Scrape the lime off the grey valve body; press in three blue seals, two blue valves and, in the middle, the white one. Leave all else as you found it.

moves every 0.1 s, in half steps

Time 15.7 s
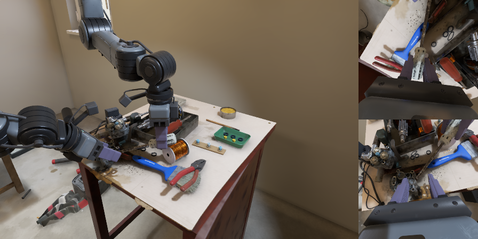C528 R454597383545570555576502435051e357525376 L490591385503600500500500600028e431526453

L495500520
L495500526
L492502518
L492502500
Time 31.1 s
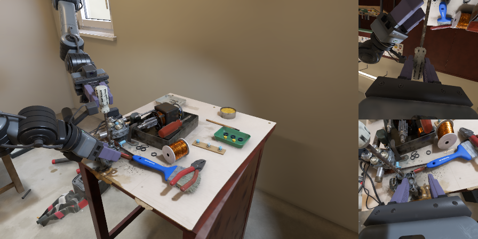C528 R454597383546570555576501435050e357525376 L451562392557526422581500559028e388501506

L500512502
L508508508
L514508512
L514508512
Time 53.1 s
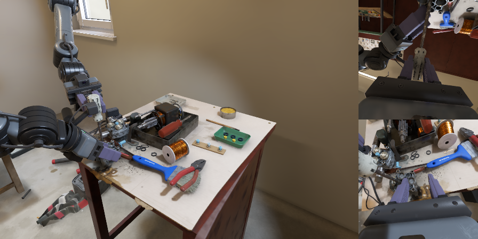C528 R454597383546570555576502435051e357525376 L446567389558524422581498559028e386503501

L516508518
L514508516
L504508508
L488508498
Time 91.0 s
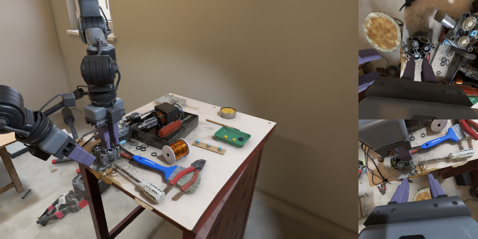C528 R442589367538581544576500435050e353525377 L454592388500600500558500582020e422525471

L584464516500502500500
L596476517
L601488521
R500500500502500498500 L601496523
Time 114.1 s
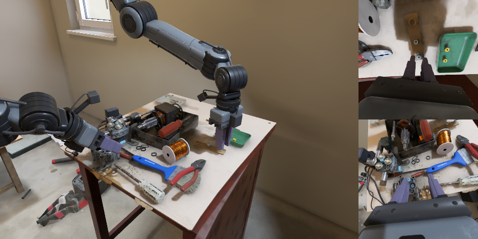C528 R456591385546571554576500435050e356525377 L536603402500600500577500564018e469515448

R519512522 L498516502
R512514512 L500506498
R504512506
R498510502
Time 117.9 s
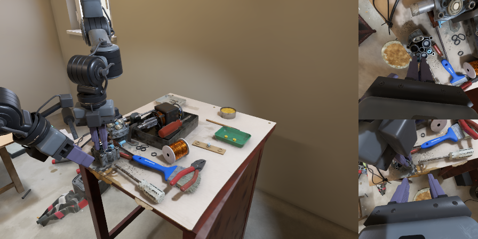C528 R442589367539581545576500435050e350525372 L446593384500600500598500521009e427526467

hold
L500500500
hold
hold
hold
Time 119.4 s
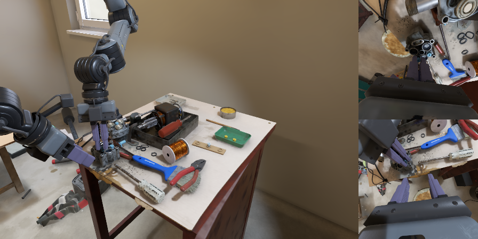C528 R442589367539580545576500435050e350525372 L446595385506596473598500520009e447519486

L498506500
L500504500
L500502502
L500500502
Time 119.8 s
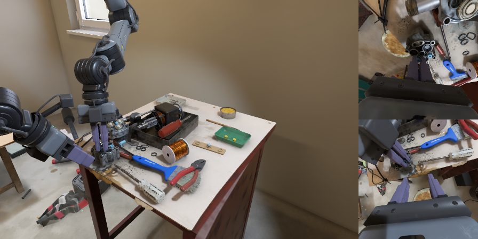C528 R442589367539581545576500435050e350525372 L446596386506596473598500520009e448519486

L498500504
L498502504504502502500
L500502500518502504500
R500500500 L502502496530500505500
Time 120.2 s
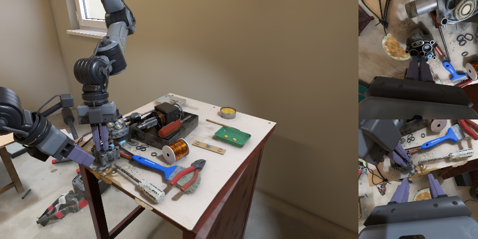C528 R442589367539581545576500435050e350525372 L446596386504598482598500519009e445521483

L500504494534498507500
L500504498532500507500
L498502500520500503500
hold
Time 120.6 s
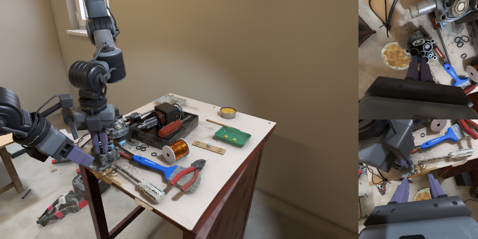C528 R442589367539581545576500435050e350525372 L446597385500600500598500520009e431526469

L502500500502500500500
hold
L500500500
hold
hold
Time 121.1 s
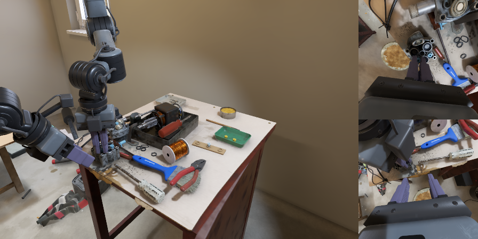C528 R442589367539581545576500435050e350525372 L446597385500600500598500520009e431526468

hold
L500502498500500500510
L500502498500500500509
hold
L500500500
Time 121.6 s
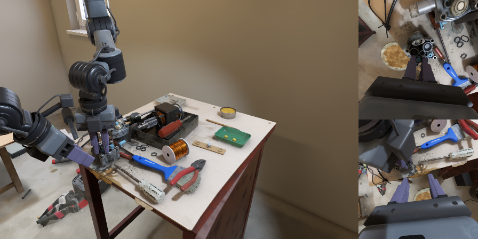C528 R442589367539581545576500435050e350525372 L446597385500600500598500520018e431526468

L500498500
L500488500
L504476502
L530466507500494500500
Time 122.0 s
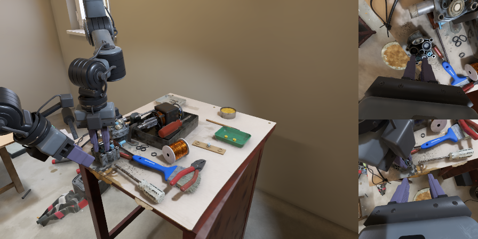C528 R442589367539581545576500435050e350525372 L447594385500600500598500520018e428526467

L560462512500486500500
L583468520500482500500
L593478524500480500500
L597488521500480500500
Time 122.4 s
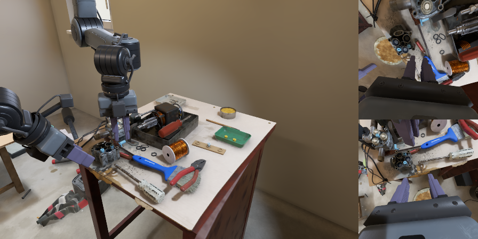C528 R442589367539581545576500435050e350525372 L463588389500600500595501532018e421526462

R502500502 L599492519502478498500
R506502508502500498500 L601498519502476498500
R510504516506500496500 L601504519500474500500
R513506520508500494500 L601508519500474500500
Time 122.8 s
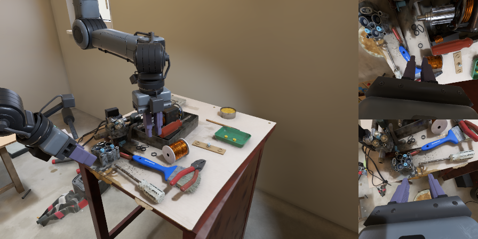C528 R443589369540579546576500435050e350525373 L485587394499600500587501549018e427527455

R515504520508500494500 L601508519500474498500
R513504520508500494500 L599510519500474498500
R513506520508500494500 L597514523500476498500
R510504518508500494500 L593526528500480498500
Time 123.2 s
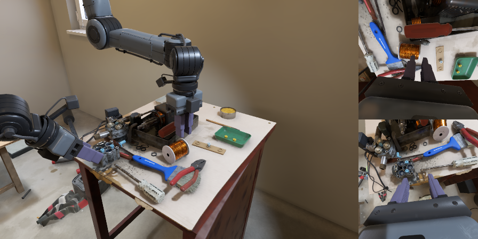C528 R446591373544574551576500435050e351525374 L507590398500600500576500565018e441525452

R510502516506500494500 L589536532500486500500e582482510
R508502512504500496500 L583538532500490500500
R506502508 L573534528500490498500
L545524519
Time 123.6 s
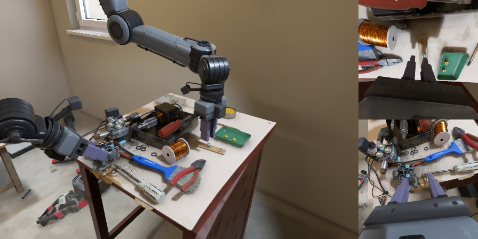C528 R448591376546571553576500435050e352525374 L526598405500600500570500572018e458521453

R498502500 L518512508
L504504502
hold
L500500500500498500500
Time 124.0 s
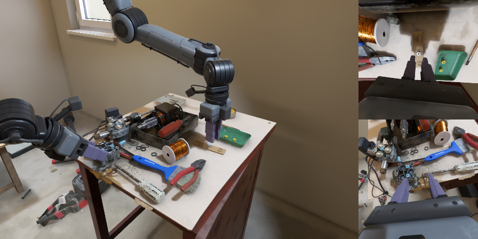C528 R448591376546571553576500435050e352525374 L528600406500600500569500572018e460520454

L500500500
R502500502 L498502500
R512498518 L494516504
R523496533502500498500 L490530508
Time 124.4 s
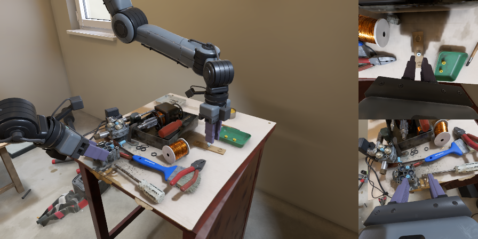C528 R449591377546571553576500435050e352525375 L528601406500600500569500573018e460520454

R523504535 L494528508
R519512526500500500500 L498516504
R512512512 L500508500
R504510504
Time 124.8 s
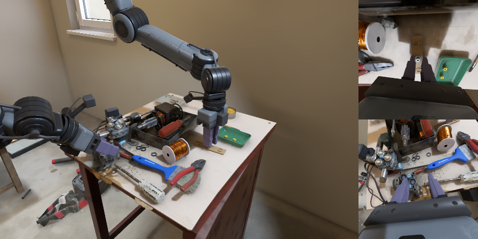C528 R453593383546570554576500435050e354525377 L527605407500600500569500573018e461520455

R498512500
R496512500
R496510498
R492512498
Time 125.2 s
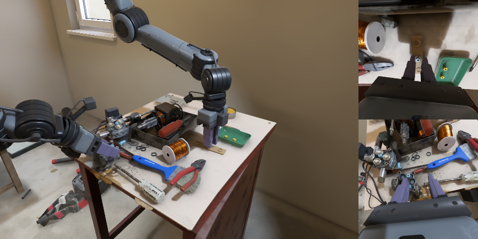C528 R453594383546570554576500435050e354525377 L527605407500600500569500573018e461519455

L498500500500500500482
hold
hold
hold
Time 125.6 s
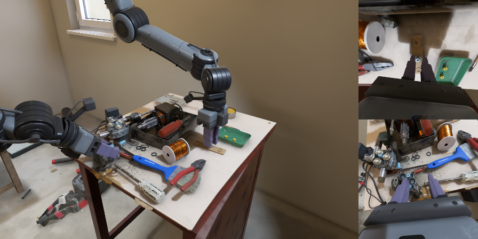C528 R453594383547570555576500435050e354525377 L527605407500600500569500573018e461520455

hold
hold
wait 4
L496500500
hold
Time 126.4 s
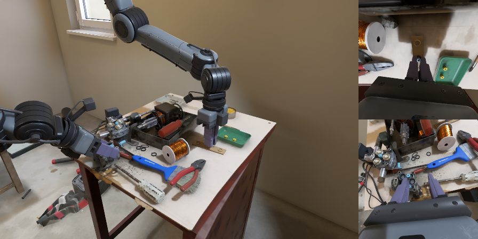C528 R453594383547570555576500435050e354525377 L527605407500600500569500573009e460520455

hold
hold
R498502500 L498486500
R500494500 L494468498
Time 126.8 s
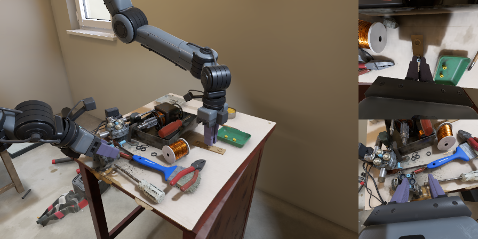C528 R453594383546570554576501435050e355525377 L527603407500600500569500573009e460520455

R500486498 L478448491
R498482494 L462438483
R488486482496500502500 L441446476500502500500
R479492471492500506500e486502488 L423460468
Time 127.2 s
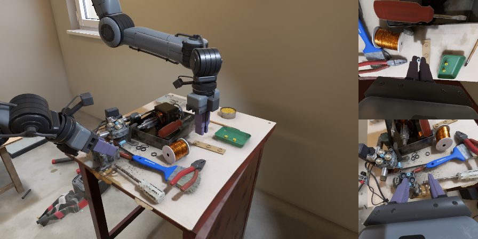C528 R451591380545572553576500435050e354525377 L517591403501600499569500572009e449524453

R473494465492500508500 L411470466502502502500
R475494465492500506500 L407478468
R477494467492500506500 L405488474
R475496467492500506500 L403496479500502500500
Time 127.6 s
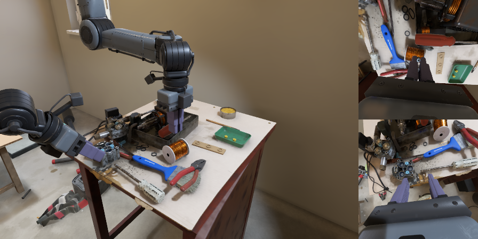C528 R446590372541577548576500435050e351525375 L496586397500600500570499572009e433526452

R479496471494500506500 L405498478
R481496476494498506500 L405498476
R487498480 L405500478500502502500
R492500486498500502500 L405504480
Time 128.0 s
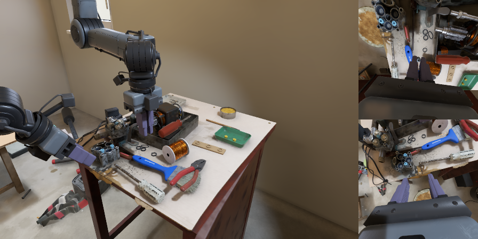C528 R442589367538580545576500435050e350525373 L475586392500600500571500571009e422527459

L405516480
R500498500 L410524482
L416528484
L424528486
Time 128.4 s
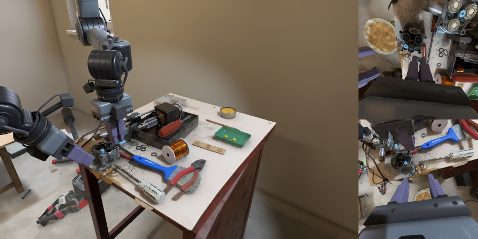C528 R442589367538581545576500435050e350525372 L455591388500600501571499571009e422526468

L452518491
L478508495
hold
L498500500500502500500
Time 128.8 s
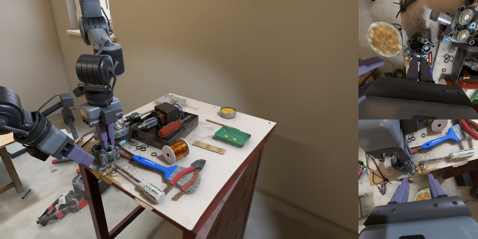C528 R442589367538581545576500435050e350525372 L450593387500600500571500570009e424526470

L500500500
hold
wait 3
L502500500
hold
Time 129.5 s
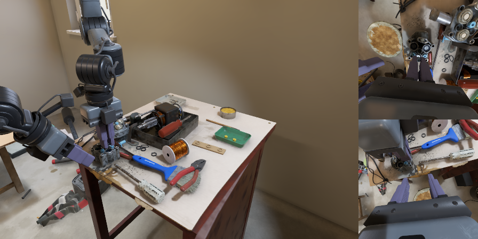C528 R442589367538581545576500435050e350525372 L450593387500600500572500570009e424526470

hold
hold
L496502504488500488500
L490504508477500479500
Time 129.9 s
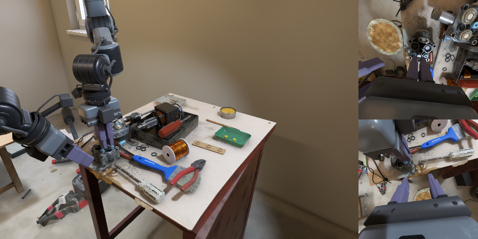C528 R441589367538581545576500435050e350525372 L449593387506600495571499570009e429525474

L488506516475500477500
L486504510477500481500
L490506512484500486500
L496510510492500494500
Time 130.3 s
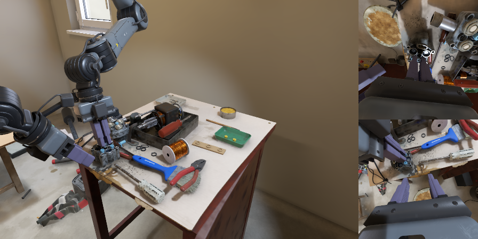C528 R442589367538581545576500435050e350525372 L447595390519596481571500570009e457517485

L498510504
L498506500
hold
L500500502
